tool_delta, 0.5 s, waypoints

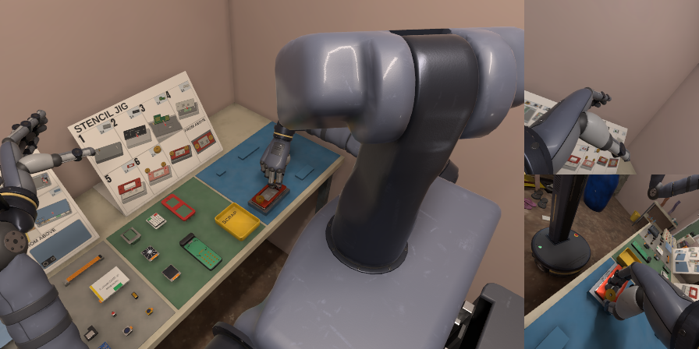R 52 780 762, 0 100 0, -41 0 -91, 17, tips 15 31 124, 24 62 125, 6 64 125, -10 40 62, -21 40 56. L -355 384 491, 49 9 87, 82 29 -49, 96, tips 15 12 123, 21 -106 124, 4 -106 125, -13 -107 122, -28 -104 102. Base. Camera 824, 0 70 71, 100 0 0

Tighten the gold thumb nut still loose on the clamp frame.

R499501500499500587484t503520493i498490497m500489495r500501494l500501496 L500500500 B500500500
